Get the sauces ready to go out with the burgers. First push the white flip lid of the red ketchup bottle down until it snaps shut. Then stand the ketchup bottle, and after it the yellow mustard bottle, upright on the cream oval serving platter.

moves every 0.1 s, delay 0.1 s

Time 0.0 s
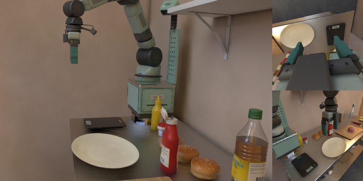C510 R431523539500600500473500596094e487438592

hold
R501500498500499500500
R504503493501496500500
R509507483501490501500
R517511471502484502500e496507489
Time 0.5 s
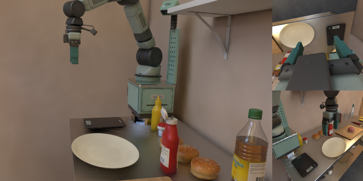C510 R432524537500600501469499595094e487438591

R524513461502478502500e494510485
R532516451501473502500e494513480
R541517443500469502500e495515477
R552518436498465503500e496517474
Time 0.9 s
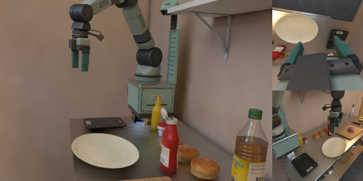C510 R443530519496600502439496579094e485442585

R560516433496463502500e497519473
R568512433494462502500e498520472
R572507437492463501500e499521474
R576502441490465500500e501521475
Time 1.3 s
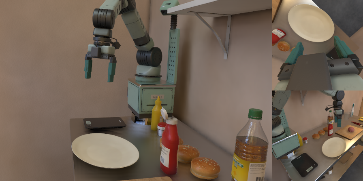C510 R470536492494600493407497536094e484450573

R574497448489469499500e501520477
R570493455489472499500e502518480
R561490463489477499500e502516483
R554488470489481498500e502514486
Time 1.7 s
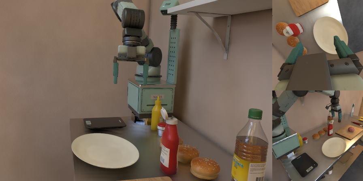C510 R500534471501597477400499493094e484458563

R541489479491486498500e501511490
R528492486494490498500e501507494
R515495492497494499500e500504496
R505498497
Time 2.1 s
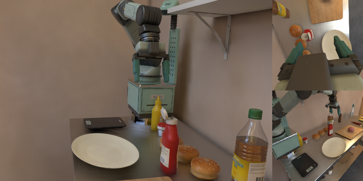C510 R516530462509594468404500474094e486463558

hold
hold
hold
hold
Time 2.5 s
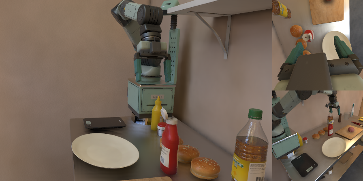C510 R516530462509594468404500473094e486464558

hold
hold
R500508499499500500460
R502516497499500500460
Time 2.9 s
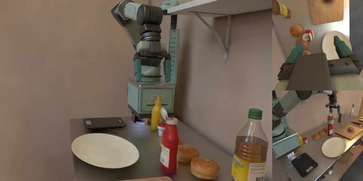C510 R516530462509594467404500473094e486464558

R502520496500500500460
R503520496500500500460
R502520496500500500460
R503520496500500500460
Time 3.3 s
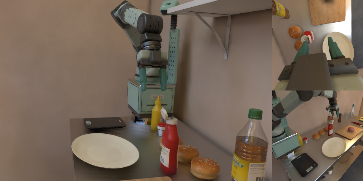C510 R517539460509594467404500473054e486467556

R503519496500500500460
R502520496500500500460
R502520495500500500460
R503519495500500500470
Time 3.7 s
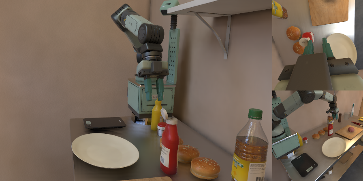C510 R518547459509594467404500473023e486471553

R505518497
R507514499
R511509501
R514504503
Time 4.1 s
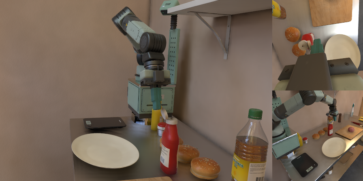C510 R521554457509594467404500473000e488474550

R515500504e504499499
R516500505
R516501505
R516501504
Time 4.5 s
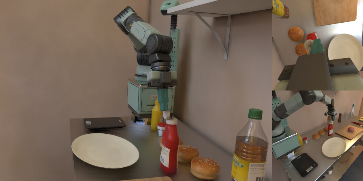C510 R527554459509594467404500473000e490474549

R515502504
R514503504
R512505504
R509508503
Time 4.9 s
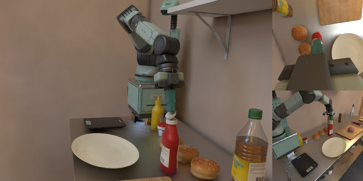C510 R533555461509594467404500473000e493472549

R505510502
R503510501
R501506500
hold
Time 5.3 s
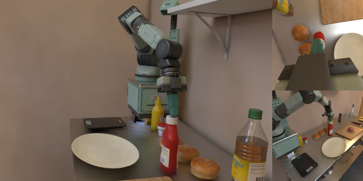C510 R535559462509594467404500473000e495473548

hold
R500502500
hold
hold
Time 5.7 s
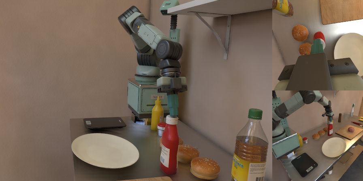C510 R535559462509594467404500473000e495473548

R500500499
R500497499500500500540
R500495500500500500540
R500495500500500500540
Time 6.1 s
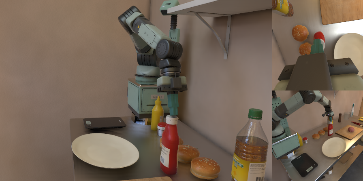C510 R535559461509594467404500473000e495473548

R500497500500500500540
R500498500500500500540
hold
hold
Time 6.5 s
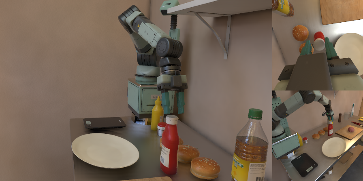C510 R535557462509594467404500473049e495472548

hold
R499508501500501500500
R499514502500502500494
R500511502
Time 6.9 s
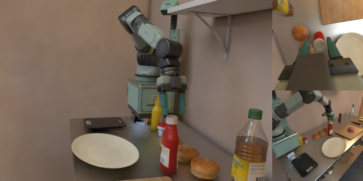C510 R535559462509594467403500474053e495473548

R500504500500500500494
R499501500500500500494
hold
R500500500500500500494
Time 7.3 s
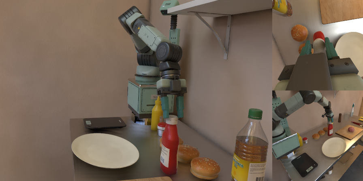C510 R535561462508594467403500475043e495473547

hold
hold
hold
hold
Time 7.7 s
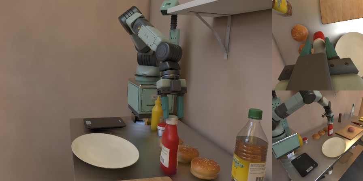C510 R535561462508594467403500475043e495473547

hold
R500492500
R500483500
R499470499
